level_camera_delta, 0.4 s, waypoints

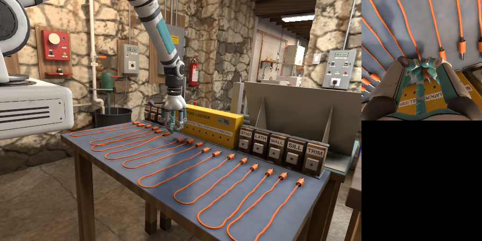R -16 264 896, 3 100 3, 53 -4 85, 17, tips 0 -15 146, 13 -4 146, 13 14 147, -13 10 146, -8 -3 143. Base. Camera 1074, 1 24 97, 100 -6 0

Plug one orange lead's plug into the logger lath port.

R511507510502497498485t500505497i492503495m491491494r509495495l503501498 B500500500
